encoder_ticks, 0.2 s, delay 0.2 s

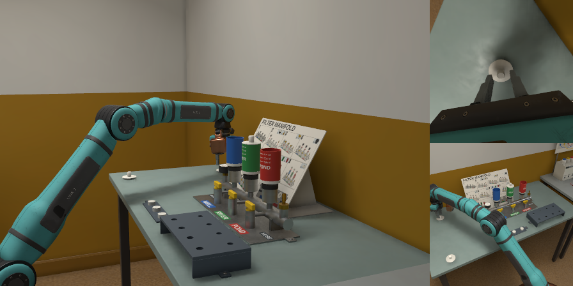R joints -33 39 56 0 85 151, 869 520 39, 0 0 -100, 88 -47 0, 36. Camera 380 -1315 439, 24 96 -16, 97 -24 0
1675,2488,2687,2046,3013,3765,36

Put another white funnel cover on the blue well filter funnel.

1675,2487,2712,2046,2990,3765,36
